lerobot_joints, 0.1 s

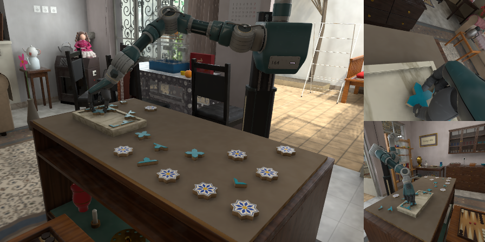R joints 55 114 -95 82 -114 40 -99, 175 -780 872, 0 0 -100, 1 -100 0, 16, tips 15 25 125, 15 67 125, 6 45 65, -10 42 58, -21 41 53. Torso joints 668. Base. Camera 1310 -495 1229, -94 5 -33, 5 100 3
{"j1.pos": 55.4, "j2.pos": 114.0, "j3.pos": -95.0, "j4.pos": 81.8, "j5.pos": -113.7, "j6.pos": 39.9, "j7.pos": -98.6, "grip.pos": 16, "thumb_x.pos": 15.2, "thumb_y.pos": 25.3, "thumb_z.pos": 124.5, "index_x.pos": 15.4, "index_y.pos": 67.4, "index_z.pos": 125.4, "middle_x.pos": 6.5, "middle_y.pos": 44.7, "middle_z.pos": 65.4, "ring_x.pos": -9.7, "ring_y.pos": 41.9, "ring_z.pos": 58.1, "little_x.pos": -21.4, "little_y.pos": 40.8, "little_z.pos": 52.7, "t1.pos": 667.5, "forward.pos": 0.0, "left.pos": 0.0, "turn_left.pos": 0.0}

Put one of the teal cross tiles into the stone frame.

{"j1.pos": 55.4, "j2.pos": 114.0, "j3.pos": -95.0, "j4.pos": 81.9, "j5.pos": -113.8, "j6.pos": 40.1, "j7.pos": -98.1, "grip.pos": 16, "thumb_x.pos": 15.7, "thumb_y.pos": 24.8, "thumb_z.pos": 124.5, "index_x.pos": 15.4, "index_y.pos": 67.5, "index_z.pos": 125.4, "middle_x.pos": 6.5, "middle_y.pos": 44.7, "middle_z.pos": 64.8, "ring_x.pos": -9.8, "ring_y.pos": 41.9, "ring_z.pos": 58.0, "little_x.pos": -21.0, "little_y.pos": 40.9, "little_z.pos": 52.9, "t1.pos": 667.5, "forward.pos": -0.1, "left.pos": -0.2, "turn_left.pos": 0.0}
